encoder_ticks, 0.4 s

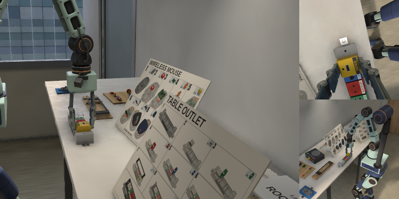R joints 14 21 16 138 -16 22 -73, 347 4 62, 0 0 -100, -100 2 0, 50. Torso joints 375. Base. Camera 142 -1212 502, 34 90 -27, 94 -34 3
2211,2289,2234,3621,1871,2298,1214,50,375,0,0,2048

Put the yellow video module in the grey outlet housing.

2200,2303,2223,3621,1859,2282,1226,40,375,0,0,2048
